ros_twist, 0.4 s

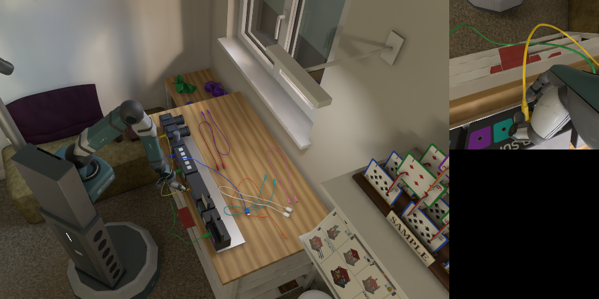R 297 -382 827, 9 -86 -51, 34 51 -79, 14, tips 17 26 108, 17 66 108, 6 43 73. Base. Camera -578 -973 2351, 61 27 -75, 44 -90 4

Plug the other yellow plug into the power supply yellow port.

twist: {linear: {x: -0.008, y: 0.003, z: 0.000}, angular: {x: -0.01, y: -0.02, z: -0.05}}
gripper: {position: 0.011}
thumb: {thumb_x: 0.001, thumb_y: 0.003, thumb_z: -0.001}
index: {index_x: 0.000, index_y: 0.000, index_z: 0.000}
middle: {middle_x: 0.000, middle_y: 0.000, middle_z: 0.000}
cmd_vel: {linear: {x: -0.001, y: 0.000}, angular: {z: -0.002}}
